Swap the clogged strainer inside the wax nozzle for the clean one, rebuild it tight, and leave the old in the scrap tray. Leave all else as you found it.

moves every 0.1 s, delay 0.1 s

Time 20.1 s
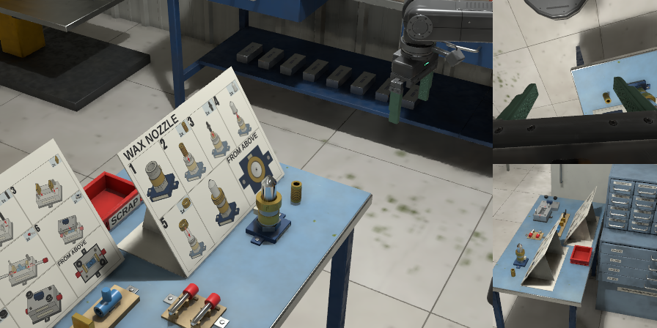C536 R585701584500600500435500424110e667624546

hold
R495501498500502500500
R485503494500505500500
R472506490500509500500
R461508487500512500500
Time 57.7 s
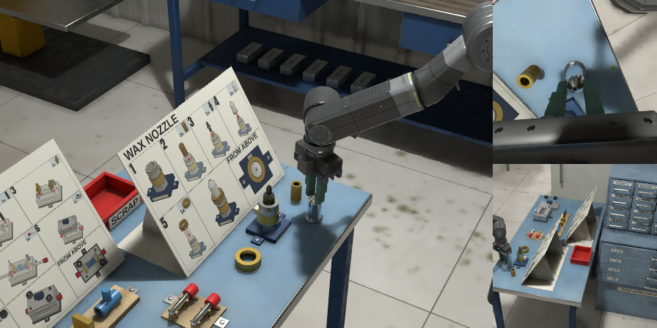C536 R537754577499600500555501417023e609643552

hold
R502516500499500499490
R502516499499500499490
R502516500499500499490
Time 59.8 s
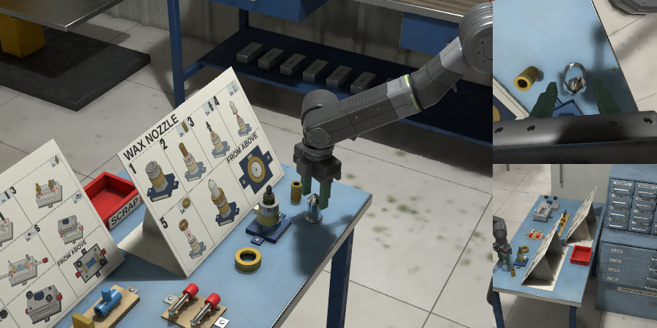C536 R537756577500600500555500417051e609644552

hold
hold
hold
R502500500
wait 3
R501489500
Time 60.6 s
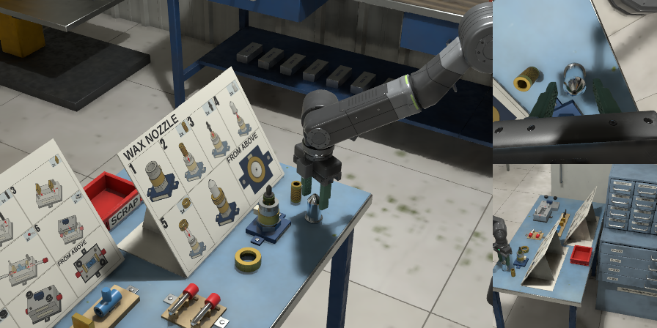C536 R537756577500600500555500417051e609644552

R500478500500500501481
R494471497
R485469494500500500500
R474469490
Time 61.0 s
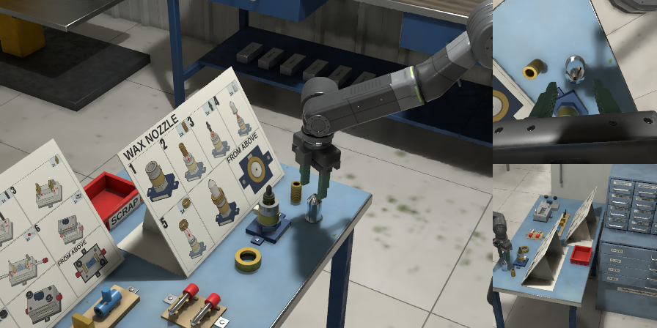C536 R535747576499600500555501417051e612642552

R465471487
R460476485
R460482485
R470494489
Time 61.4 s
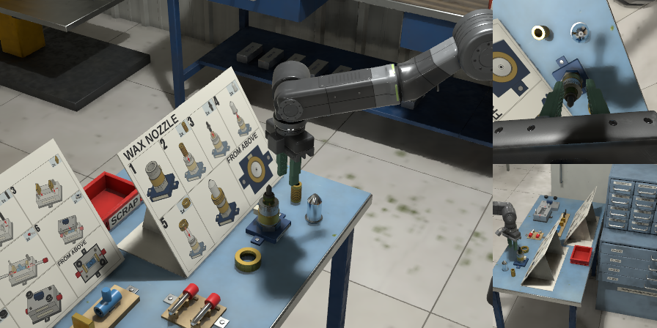C536 R519735570500600500555500417032e606646549

R481505493
R492516497
R498522499
R501516500
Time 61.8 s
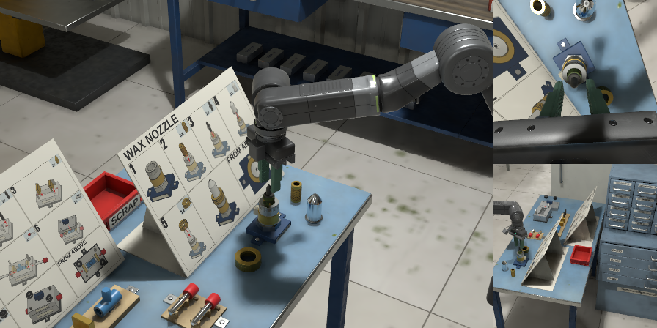C536 R511740568500600500555500417032e598652548

R502507500
hold
R501499501
R501499501500500500468
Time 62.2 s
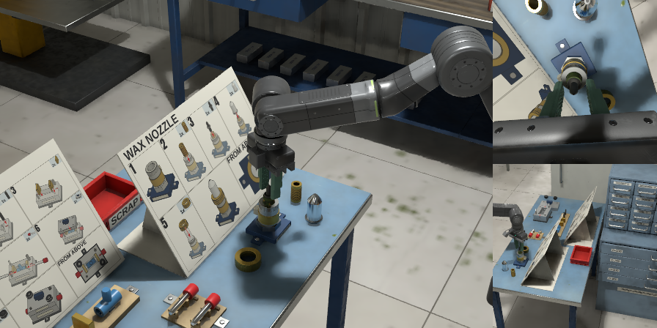C536 R511743568499600500555500417032e597653548

hold
hold
hold
hold
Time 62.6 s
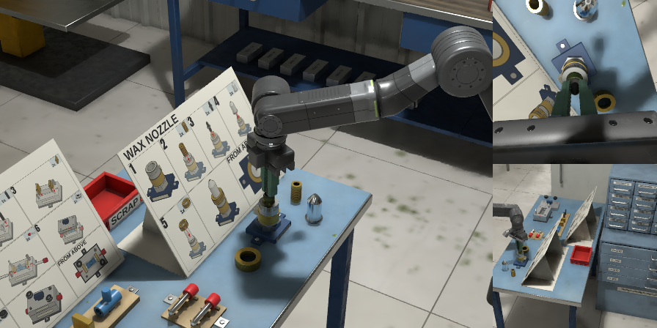C536 R511743568500600500555500417011e597653548

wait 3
R501485500
R502472499
R510472495
R518485491
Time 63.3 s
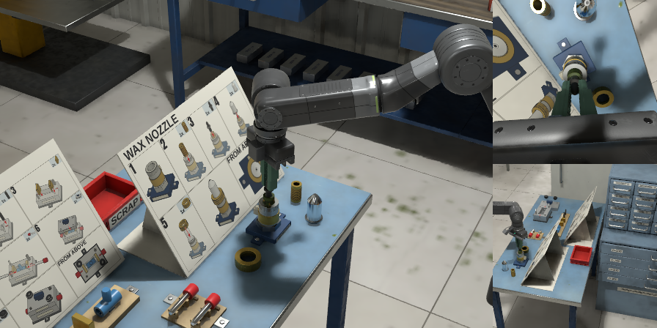C536 R511737568499600500555501417011e598652548

R528504486
R535523482
R534536481
R528541484
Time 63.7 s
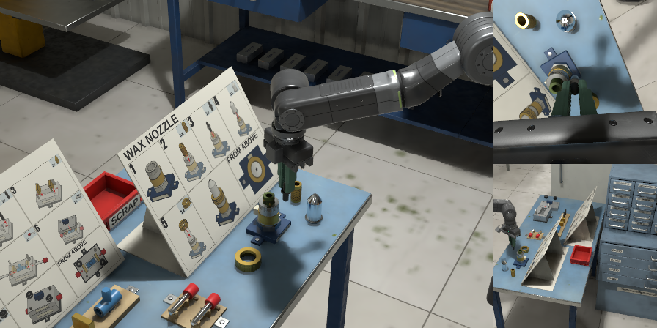C536 R522738562499600500555501417011e607645545

R519538490
R510529496
R504515499
hold
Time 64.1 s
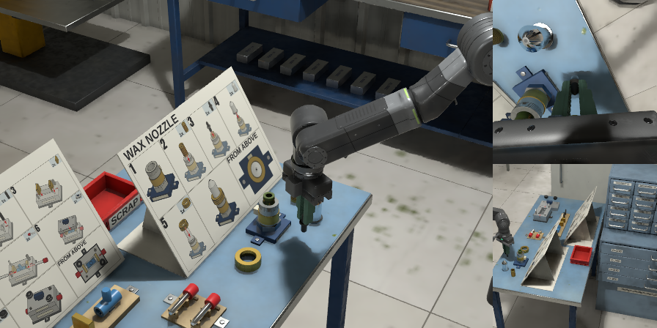C536 R530755557500600500555500417011e607645543

hold
hold
hold
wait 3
R501508501
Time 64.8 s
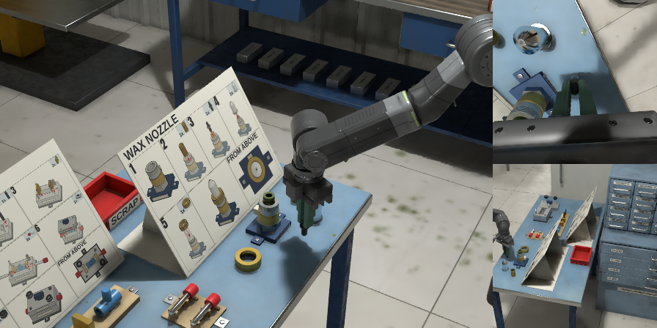C536 R530756557500600500555500417011e606645543

R501516501
R501514500
R501506500500500501519
hold
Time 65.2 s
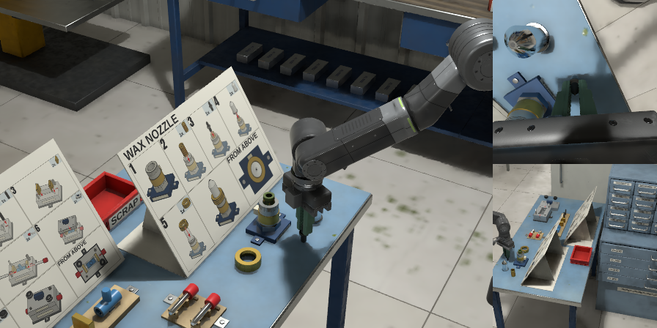C536 R530761557500600500555500417011e604647543

hold
hold
hold
hold
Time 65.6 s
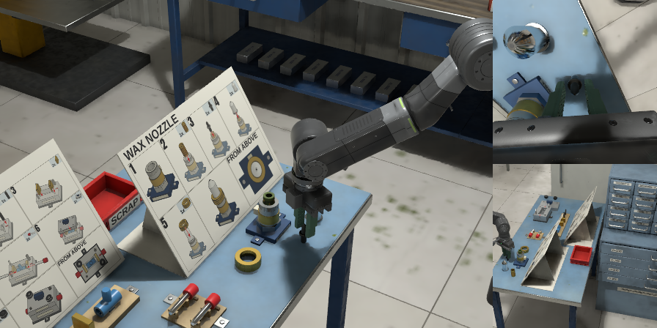C536 R530761557499600500555501417030e604647543

R501497500
R501487500
R500475500500500500515
R496462503
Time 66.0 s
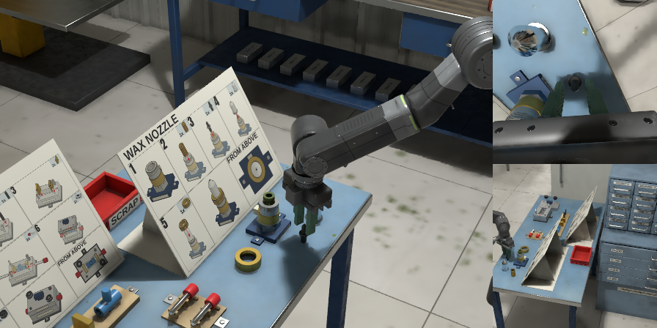C536 R530758557499600500555501417040e605646543

R488456508
R475462515
R465475521
R464492521
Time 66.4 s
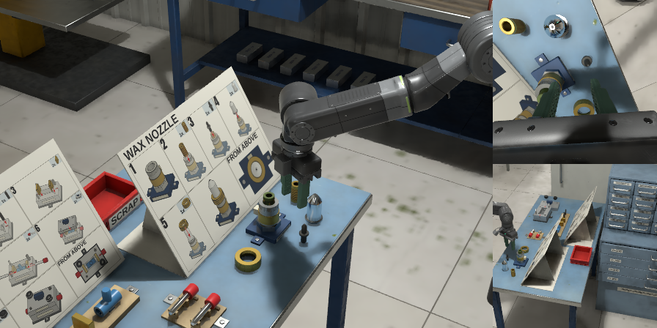C536 R522741562499600500555501417045e607645545

R470505518
R483516510
R495521504
R501515500
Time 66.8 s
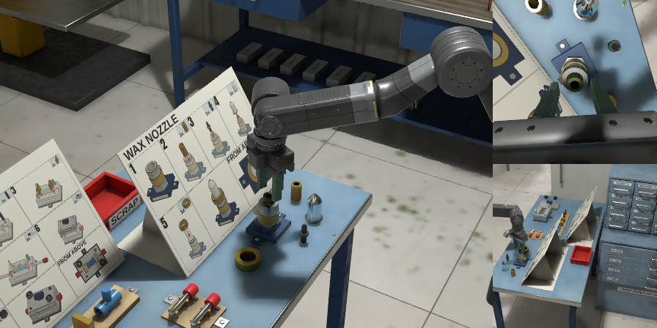C536 R511745568500600500555500417045e597653548

R501507500
hold
hold
R502499500500500500460
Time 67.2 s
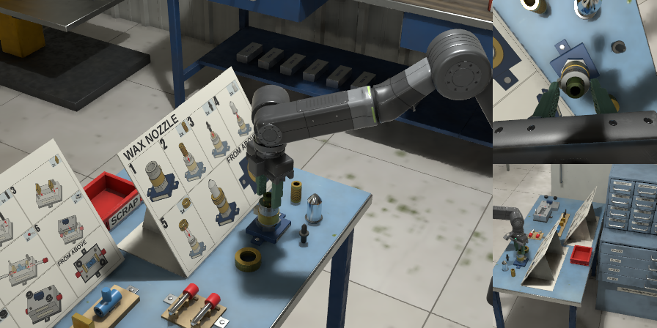C536 R511748568499600500555501417045e595655548

R502499500500500500460
R501499500500500500460
R501499500500500500470
hold
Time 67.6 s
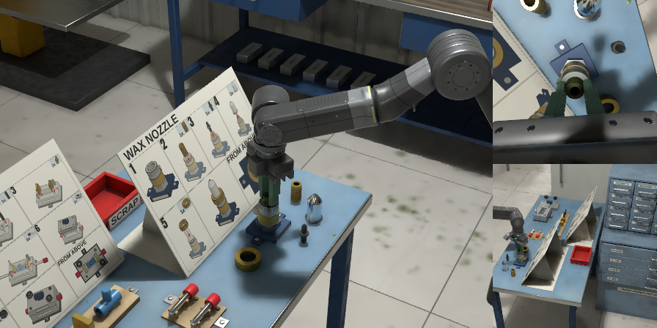C536 R511748568499600500555501417024e595655548

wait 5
R501490500
R501480500
R501469500
R502462500
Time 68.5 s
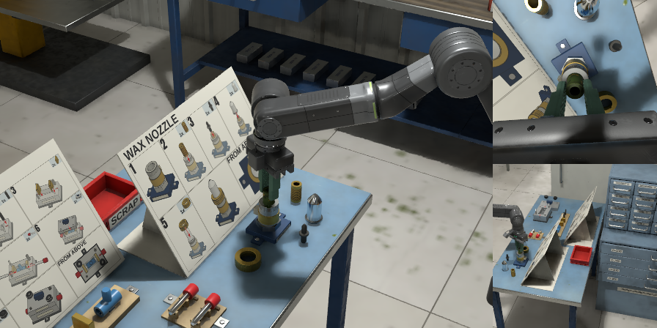C536 R511743568500600500555500417024e596654548

R502458500
R502460500
R501468500
R501477500
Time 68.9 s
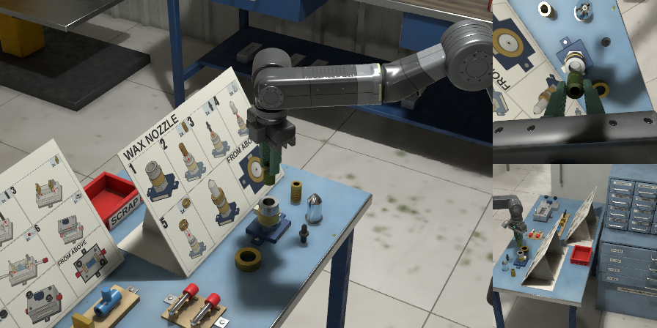C536 R511726568499600500555501417024e600650548

R501488500
hold
hold
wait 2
R502497500
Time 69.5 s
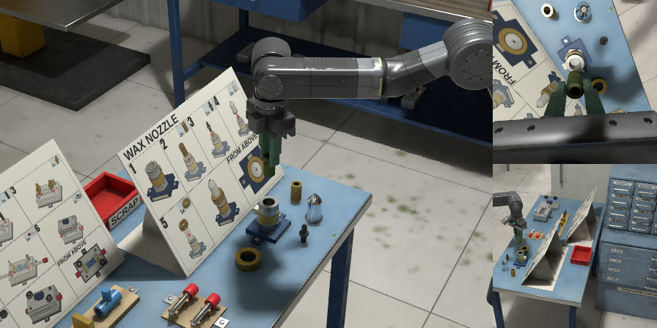C536 R511722568500600500555500417024e601649548

R502492500e500494500
R501485500e499486500
R501478500e499480500
R501474500e500478500
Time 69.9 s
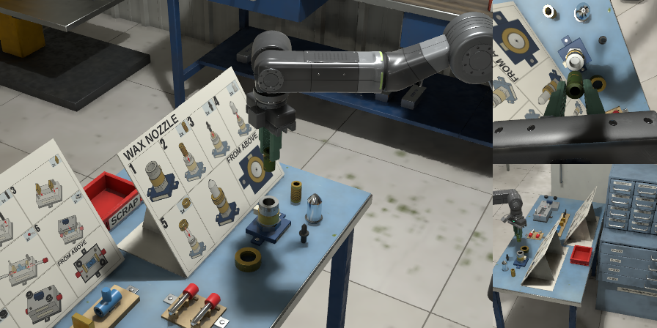C536 R511717568500600500555500417024e601646548

R502473500e500478500
R502474501e500479500
R501477501e500480500
R501479500e499480500
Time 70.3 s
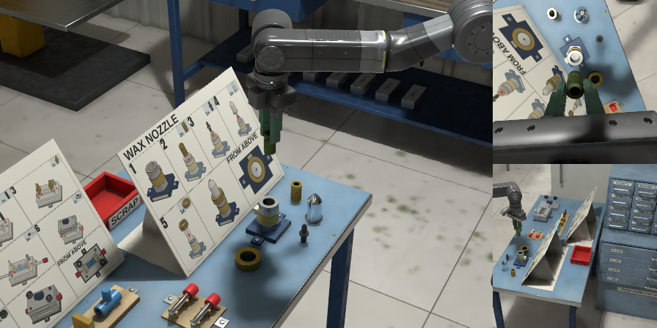C536 R511706568500600500555500417024e601637548

R501479500e500480500
R502478500e500480500
R502479500e500480500
R502480500e499480500
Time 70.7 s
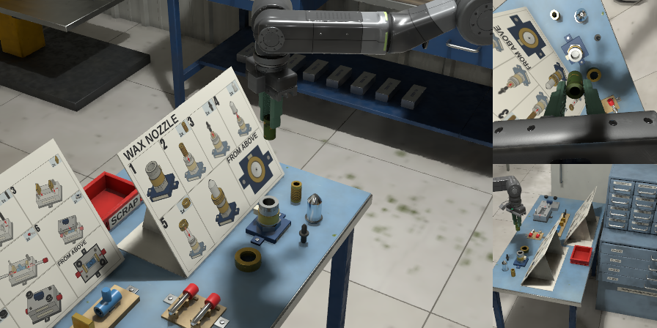C536 R511697568500600500555500417024e601628548

R501481500e499480500
R501485500e499481500
hold
R502498500
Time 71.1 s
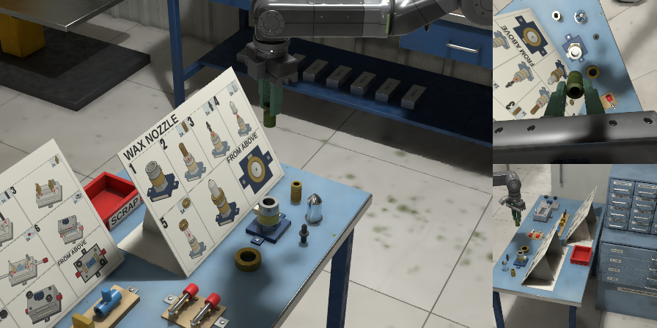C536 R511690568499600500555501417024e601619548

hold
hold
hold
hold
B501503500
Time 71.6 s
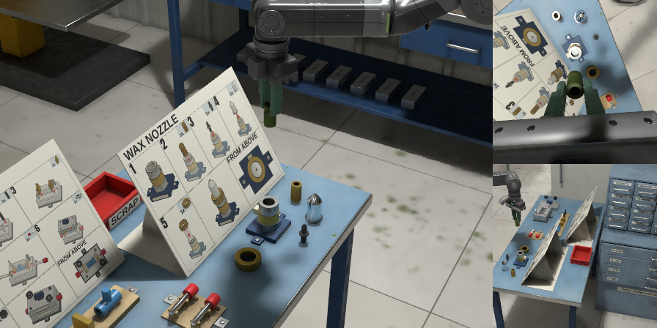C536 R511691568500600500555500417024e601618548

B504510500
B508518500
B511526500
B514533500
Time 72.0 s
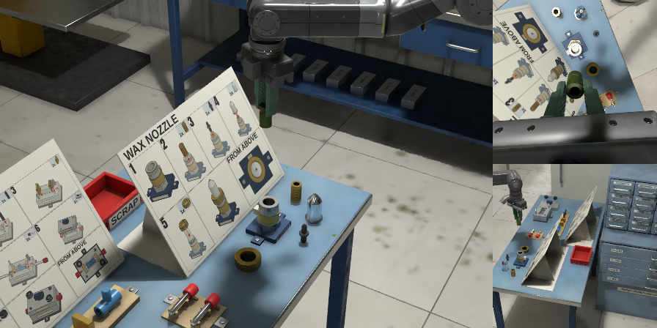C536 R508690566499600500555501417024e597618546

B516540500
B519546500
B521552500
B523556500
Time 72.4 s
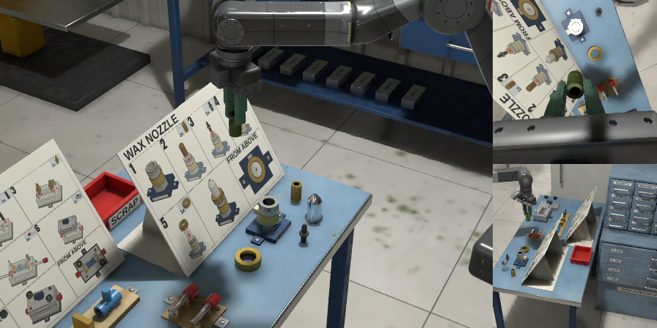C536 R491691558499600500555500417024e581618538

B525560500
B526562501
B527564500
B527564500
